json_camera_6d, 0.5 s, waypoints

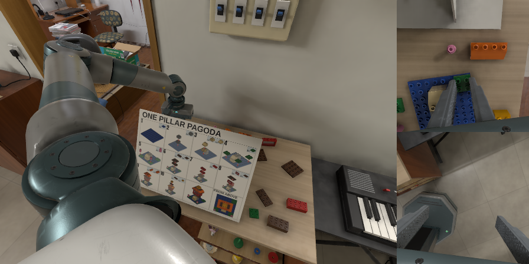R 480 321 203, 0 71 71, 61 56 -56, 128. L -88 7 909, 0 71 71, -98 -14 14, 24. Base. Head 52 45. Camera 1476, 0 -71 -70
{"right": {"position": [0.480, 0.321, 0.203], "rotation": [0.793, -0.429, 0.431, 0.609, 0.560, -0.562], "gripper": 0.128}, "left": {"position": [-0.088, 0.007, 0.909], "rotation": [-0.199, 0.692, -0.694, -0.980, -0.139, 0.143], "gripper": 0.024}, "base": [0.000, 0.000, 0.000], "head": [0.916, 0.784]}

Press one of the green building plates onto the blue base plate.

{"right": {"position": [0.480, 0.319, 0.205], "rotation": [0.793, -0.428, 0.433, 0.609, 0.559, -0.563], "gripper": 0.128}, "left": {"position": [-0.088, 0.008, 0.910], "rotation": [-0.200, 0.688, -0.698, -0.980, -0.138, 0.146], "gripper": 0.001}, "base": [0.000, 0.000, 0.000], "head": [0.915, 0.783]}
